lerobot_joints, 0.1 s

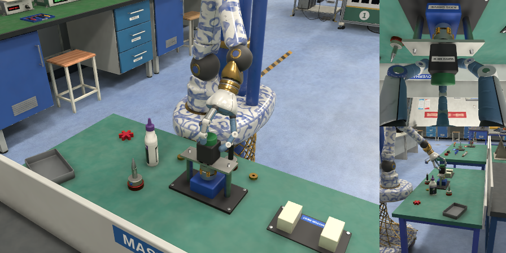R joints -77 6 -31 127 -55 31 31, 444 244 170, 64 0 -77, 39 87 31, 57, tips 0 -36 147, 33 19 147, -31 18 147. Torso joints 371. Base. Camera 1182 668 715, -72 -48 -50, -55 84 -1
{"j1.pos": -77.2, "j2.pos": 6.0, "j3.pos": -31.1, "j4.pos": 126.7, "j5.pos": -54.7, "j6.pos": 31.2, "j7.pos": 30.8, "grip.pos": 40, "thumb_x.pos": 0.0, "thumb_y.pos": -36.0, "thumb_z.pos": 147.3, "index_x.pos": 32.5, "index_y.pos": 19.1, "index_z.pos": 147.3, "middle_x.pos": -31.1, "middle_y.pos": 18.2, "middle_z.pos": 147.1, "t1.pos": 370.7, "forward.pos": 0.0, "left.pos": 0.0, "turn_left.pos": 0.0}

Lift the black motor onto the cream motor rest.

{"j1.pos": -77.3, "j2.pos": 6.0, "j3.pos": -31.1, "j4.pos": 126.7, "j5.pos": -54.7, "j6.pos": 31.2, "j7.pos": 30.9, "grip.pos": 27, "thumb_x.pos": 0.0, "thumb_y.pos": -8.0, "thumb_z.pos": 135.3, "index_x.pos": -1.5, "index_y.pos": -0.9, "index_z.pos": 129.3, "middle_x.pos": 1.9, "middle_y.pos": -0.8, "middle_z.pos": 129.1, "t1.pos": 370.7, "forward.pos": 0.0, "left.pos": 0.1, "turn_left.pos": 0.0}
